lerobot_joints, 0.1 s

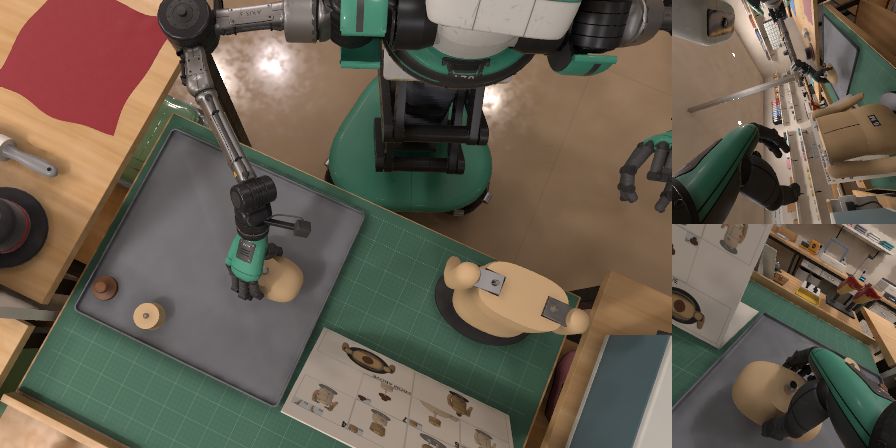R joints 105 89 -98 118 61 -56 65, 521 -374 74, 8 19 -98, 92 -40 0, 80, tips 16 0 125, 21 94 125, 4 95 125, -13 95 121, -27 91 109. L joints 150 121 -108 138 135 -46 -101, 409 258 334, 92 -26 -28, 18 95 -26, 46, tips 15 -17 125, 24 -77 126, 6 -78 125, -10 -40 66, -21 -39 60. Torso joints 181. Base. Camera 642 -234 1187, -20 0 -98, -3 100 0
{"right_j1.pos": 105.1, "right_j2.pos": 89.2, "right_j3.pos": -98.2, "right_j4.pos": 117.6, "right_j5.pos": 61.3, "right_j6.pos": -56.1, "right_j7.pos": 65.1, "right_grip.pos": 83, "right_thumb_x.pos": 15.6, "right_thumb_y.pos": -0.1, "right_thumb_z.pos": 124.8, "right_index_x.pos": 20.6, "right_index_y.pos": 93.9, "right_index_z.pos": 125.4, "right_middle_x.pos": 3.6, "right_middle_y.pos": 95.3, "right_middle_z.pos": 125.4, "right_ring_x.pos": -12.5, "right_ring_y.pos": 94.9, "right_ring_z.pos": 121.4, "right_little_x.pos": -27.3, "right_little_y.pos": 91.1, "right_little_z.pos": 108.6, "left_j1.pos": 150.4, "left_j2.pos": 121.0, "left_j3.pos": -107.9, "left_j4.pos": 138.4, "left_j5.pos": 134.6, "left_j6.pos": -46.4, "left_j7.pos": -100.8, "left_grip.pos": 48, "left_thumb_x.pos": 15.2, "left_thumb_y.pos": -16.7, "left_thumb_z.pos": 124.5, "left_index_x.pos": 23.7, "left_index_y.pos": -77.2, "left_index_z.pos": 125.6, "left_middle_x.pos": 6.0, "left_middle_y.pos": -77.6, "left_middle_z.pos": 125.4, "left_ring_x.pos": -10.0, "left_ring_y.pos": -40.1, "left_ring_z.pos": 65.9, "left_little_x.pos": -21.5, "left_little_y.pos": -39.3, "left_little_z.pos": 59.6, "t1.pos": 181.0, "forward.pos": 0.0, "left.pos": 0.0, "turn_left.pos": 0.0}

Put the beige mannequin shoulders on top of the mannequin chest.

{"right_j1.pos": 105.3, "right_j2.pos": 89.0, "right_j3.pos": -97.9, "right_j4.pos": 118.2, "right_j5.pos": 61.4, "right_j6.pos": -56.9, "right_j7.pos": 65.5, "right_grip.pos": 68, "right_thumb_x.pos": 16.7, "right_thumb_y.pos": 36.7, "right_thumb_z.pos": 122.1, "right_index_x.pos": 20.0, "right_index_y.pos": 74.0, "right_index_z.pos": 125.3, "right_middle_x.pos": 3.9, "right_middle_y.pos": 84.5, "right_middle_z.pos": 125.2, "right_ring_x.pos": -12.6, "right_ring_y.pos": 89.4, "right_ring_z.pos": 122.3, "right_little_x.pos": -27.3, "right_little_y.pos": 91.0, "right_little_z.pos": 108.7, "left_j1.pos": 150.4, "left_j2.pos": 121.1, "left_j3.pos": -107.9, "left_j4.pos": 138.4, "left_j5.pos": 134.6, "left_j6.pos": -46.4, "left_j7.pos": -100.8, "left_grip.pos": 48, "left_thumb_x.pos": 15.1, "left_thumb_y.pos": -17.0, "left_thumb_z.pos": 124.5, "left_index_x.pos": 23.7, "left_index_y.pos": -77.2, "left_index_z.pos": 125.6, "left_middle_x.pos": 6.0, "left_middle_y.pos": -76.9, "left_middle_z.pos": 125.3, "left_ring_x.pos": -9.6, "left_ring_y.pos": -40.3, "left_ring_z.pos": 65.3, "left_little_x.pos": -21.3, "left_little_y.pos": -39.5, "left_little_z.pos": 58.9, "t1.pos": 181.1, "forward.pos": 0.0, "left.pos": 0.0, "turn_left.pos": 0.0}
